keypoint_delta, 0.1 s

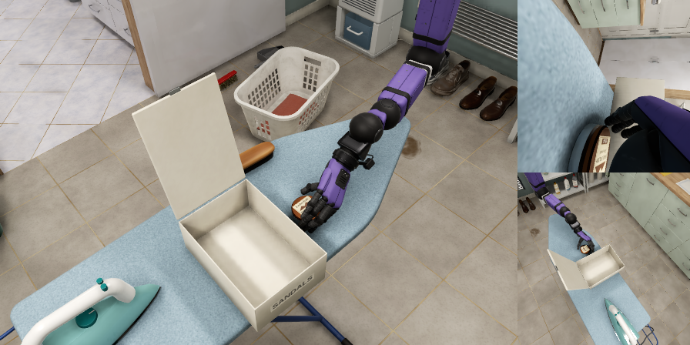R 70 904 690, -74 67 -1, 1 0 -100, 93, tips 15 -10 122, 21 103 119, 4 105 123, -13 105 119, -28 102 98. Base. Camera 1805, -4 74 67, 100 5 0

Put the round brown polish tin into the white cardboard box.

R500504501500500500500500500t500500500r500500500
